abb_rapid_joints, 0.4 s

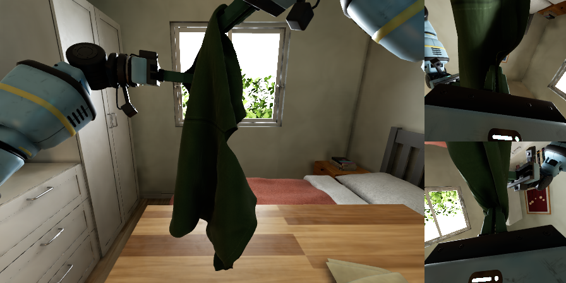R joints 146 11 -48 56 79 -75 6, 614 -25 677, 68 65 -35, -70 71 -2, 4. L joints 130 16 -49 43 125 -68 -44, 666 49 579, 21 -97 -10, 98 22 0, 3. Torso joints 396. Base. Head 0 15. Camera 211 0 549, 97 0 -26, 0 -100 0
T_ROB_R: MoveAbsJ [145.9,11.3,-48.1,55.9,79.4,-74.8,6.2], vmax, fine, tool0;
T_ROB_R: g_MoveTo 4.1;
T_ROB_L: MoveAbsJ [130.5,15.6,-49.0,42.5,125.4,-67.6,-44.2], vmax, fine, tool0;
T_ROB_L: g_MoveTo 3.2;
Set_torso [396.4];
Set_base [0.0,0.0,0.0];
Set_head [-0.1,15.1];

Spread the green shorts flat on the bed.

T_ROB_R: MoveAbsJ [145.9,11.4,-48.1,56.1,79.3,-74.6,6.5], vmax, fine, tool0;
T_ROB_R: g_MoveTo 2.3;
T_ROB_L: MoveAbsJ [130.4,15.7,-49.0,42.7,125.3,-67.5,-44.1], vmax, fine, tool0;
T_ROB_L: g_MoveTo 0.3;
Set_base [0.0,0.1,0.0];
